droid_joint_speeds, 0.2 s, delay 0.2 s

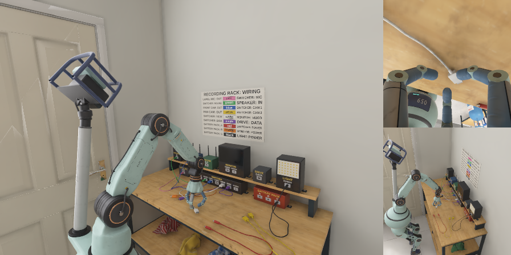R joints 3 21 111 -1 47 93, 395 -27 23, -15 -2 -99, -8 -100 3, 38, tips 0 -27 133, 24 14 133, -23 13 133. Torso joints 233. Base. Camera -327 -722 628, 72 68 -15, 68 -73 -5

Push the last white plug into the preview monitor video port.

[0.00, 0.08, 0.01, 0.00, -0.09, 0.00, 0.73, 0.000, 0.000, 0.000, 0.000, 0.000, 0.000, 0.000, 0.000, 0.000, 0.000, 0.000, 0.000, 0.00]
